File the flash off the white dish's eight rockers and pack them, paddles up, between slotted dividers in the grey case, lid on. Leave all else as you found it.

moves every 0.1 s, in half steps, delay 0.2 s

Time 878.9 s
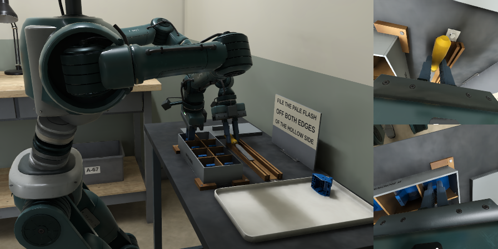C518 R506607527496598519474481595007e526524450 L542609539516593466597493525018e476518587

L499510502
hold
R500502500500500500510
R500502500500500500506
hold
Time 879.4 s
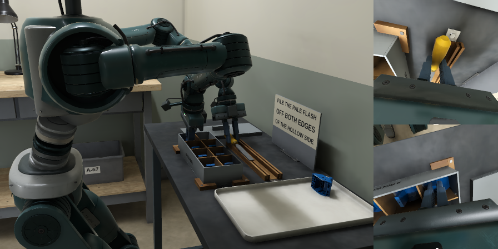C518 R506607527496598519474480595011e526524450 L542609539516593466597493525018e476519587

hold
R502500501
R503492499
R503480497
R504464495500502500500
R509454491500506500500e502462481
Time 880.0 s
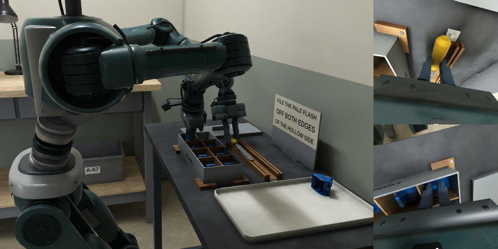C518 R506606526496598519474480595013e526523449 L542609539516593466597493525018e476519587

R525450479498520504500
R541454468497534505500
R559468457496552509500
R574482448495566511500
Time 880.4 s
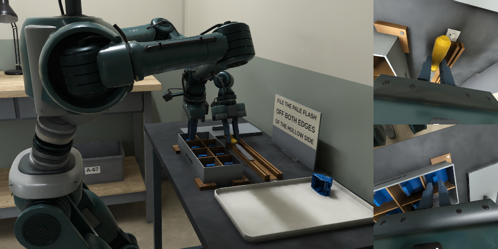C518 R509597524496598519481480596013e527517445 L542609539516593466597493525018e477518586

R588496439494578513500
R591502436496582514500
R595504433499586513500
R593506433500586513511e501496436
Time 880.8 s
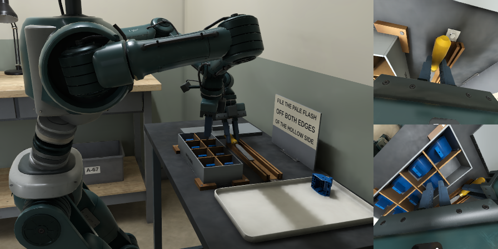C518 R525593512498598518533483593013e529514430 L542609539516593466597493525018e477518587

R594504435503584512500e497494439
R594504435506584511500
R594506435508586510500
R592506434509584509500
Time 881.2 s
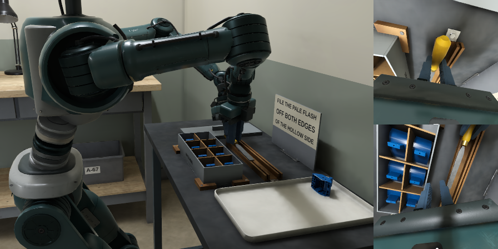C518 R545593498501598521582487555024e529514416 L542609539516593466597493525018e476519587

R595504433510586507500
R594504435510584507500
R595504433511584505500e492496470
R593506433510584502500e493496477
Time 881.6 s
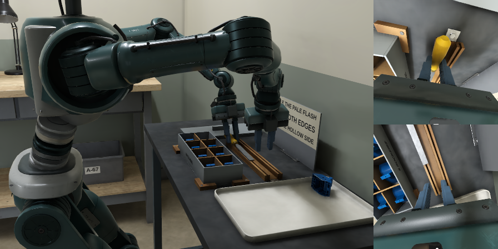C518 R564594484510596525599491496024e528515406 L542609539516593466597493525018e476519587

R593504437512584499500e496500485 L499508502
R590504438512582497500e498502490
R581504443511576496500e499508493
R566502451508562497500e502516496 L499510502
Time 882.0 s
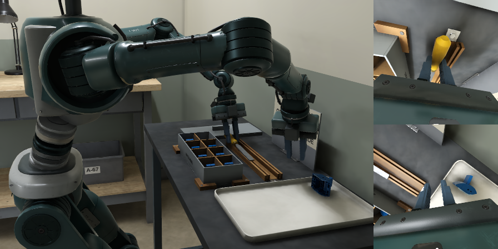C518 R583595470524594523579495439024e527515402 L542609539516593466597493525018e476518587

R547504464505544498500
R532502477503528497500
R518502490501514498500 L497508501
hold
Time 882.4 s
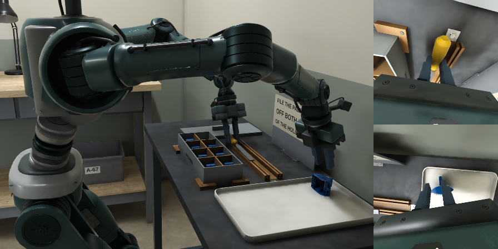C518 R596595461535592517549498413024e527518402 L542609539516593466597493525018e476519587

hold
R499500502500500500500 L499510502
hold
hold
R502508501500500500495
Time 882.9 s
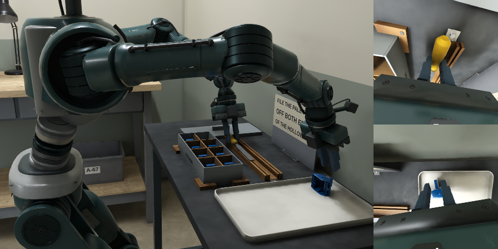C518 R597595460536592516545498411024e527518403 L542609539516593466597493525018e476519587

R504518502499500502500
R505532503498498504500
R508540506
R510544507501500503500
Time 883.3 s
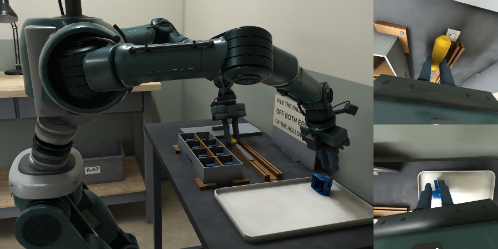C518 R597598460535592516546498411019e528520404 L542609539516593466597493525018e476519587

R511542505501500503500
R509534504
R507522503 L499508502
R505510503
